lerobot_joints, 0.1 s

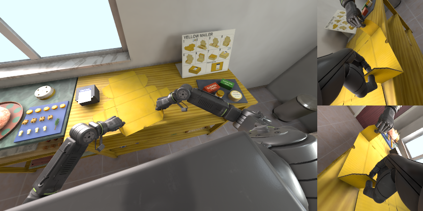R joints 20 47 -41 111 74 -55 -54, 426 -127 61, 19 9 -98, 7 99 10, 0, tips 14 31 90, 16 43 92, 5 37 54, -8 33 49, -18 33 44. L joints -1 41 -26 125 47 -58 -32, 385 125 60, 21 -2 -98, -38 92 -10, 0, tips 14 -31 90, 16 -43 92, 5 -37 55, -8 -34 49, -18 -33 45. Torso joints 796. Base. Head -17 58. Camera 119 -20 631, 50 -15 -85, -29 -96 0
{"right_j1.pos": 20.1, "right_j2.pos": 47.1, "right_j3.pos": -41.4, "right_j4.pos": 110.7, "right_j5.pos": 73.6, "right_j6.pos": -55.4, "right_j7.pos": -54.0, "right_grip.pos": 0, "right_thumb_x.pos": 13.8, "right_thumb_y.pos": 30.8, "right_thumb_z.pos": 90.2, "right_index_x.pos": 15.9, "right_index_y.pos": 42.9, "right_index_z.pos": 91.9, "right_middle_x.pos": 5.3, "right_middle_y.pos": 36.8, "right_middle_z.pos": 53.8, "right_ring_x.pos": -8.3, "right_ring_y.pos": 33.4, "right_ring_z.pos": 49.1, "right_little_x.pos": -18.1, "right_little_y.pos": 33.5, "right_little_z.pos": 44.3, "left_j1.pos": -1.2, "left_j2.pos": 41.0, "left_j3.pos": -26.2, "left_j4.pos": 125.3, "left_j5.pos": 47.1, "left_j6.pos": -57.8, "left_j7.pos": -31.6, "left_grip.pos": 0, "left_thumb_x.pos": 14.3, "left_thumb_y.pos": -30.6, "left_thumb_z.pos": 90.2, "left_index_x.pos": 16.2, "left_index_y.pos": -42.7, "left_index_z.pos": 91.6, "left_middle_x.pos": 5.3, "left_middle_y.pos": -36.7, "left_middle_z.pos": 54.8, "left_ring_x.pos": -8.1, "left_ring_y.pos": -33.5, "left_ring_z.pos": 49.3, "left_little_x.pos": -17.8, "left_little_y.pos": -33.0, "left_little_z.pos": 44.5, "t1.pos": 795.8, "forward.pos": 0.0, "left.pos": 0.0, "turn_left.pos": 0.0, "pan.pos": -16.9, "tilt.pos": 58.0}

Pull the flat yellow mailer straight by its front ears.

{"right_j1.pos": 16.1, "right_j2.pos": 49.2, "right_j3.pos": -40.7, "right_j4.pos": 116.0, "right_j5.pos": 68.2, "right_j6.pos": -52.8, "right_j7.pos": -46.8, "right_grip.pos": 0, "right_thumb_x.pos": 15.8, "right_thumb_y.pos": 40.4, "right_thumb_z.pos": 85.0, "right_index_x.pos": 18.1, "right_index_y.pos": 32.9, "right_index_z.pos": 85.0, "right_middle_x.pos": 5.3, "right_middle_y.pos": 37.2, "right_middle_z.pos": 53.1, "right_ring_x.pos": -8.3, "right_ring_y.pos": 34.4, "right_ring_z.pos": 47.7, "right_little_x.pos": -18.1, "right_little_y.pos": 34.5, "right_little_z.pos": 42.7, "left_j1.pos": 0.4, "left_j2.pos": 41.7, "left_j3.pos": -27.5, "left_j4.pos": 124.7, "left_j5.pos": 50.3, "left_j6.pos": -58.0, "left_j7.pos": -34.8, "left_grip.pos": 0, "left_thumb_x.pos": 16.3, "left_thumb_y.pos": -40.6, "left_thumb_z.pos": 85.1, "left_index_x.pos": 17.8, "left_index_y.pos": -33.4, "left_index_z.pos": 85.4, "left_middle_x.pos": 5.3, "left_middle_y.pos": -36.7, "left_middle_z.pos": 53.2, "left_ring_x.pos": -8.1, "left_ring_y.pos": -34.5, "left_ring_z.pos": 47.7, "left_little_x.pos": -17.8, "left_little_y.pos": -34.1, "left_little_z.pos": 43.8, "t1.pos": 795.8, "forward.pos": 0.0, "left.pos": 0.2, "turn_left.pos": 0.0, "pan.pos": -17.1, "tilt.pos": 57.9}
